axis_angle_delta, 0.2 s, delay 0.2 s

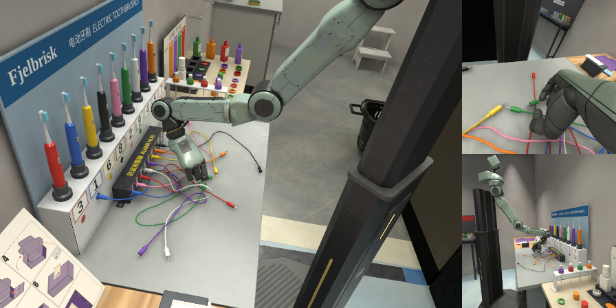R 388 236 50, -2 -26 -97, -98 18 -3, 11, tips 22 35 129, 24 78 130, 7 52 90, -13 48 80. Base. Camera -314 815 844, 55 -58 -60, -66 -75 11

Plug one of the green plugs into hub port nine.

position: 0.0 -1.9 -1.5; rotation: -0.28 0.14 0.95 13.3; gripper: 1.2; thumb: 0.0 -0.1 0.0; index: 0.0 0.0 0.0; middle: 0.0 0.0 0.0; ring: 0.0 0.1 0.0
base: 0.0 0.0 0.0
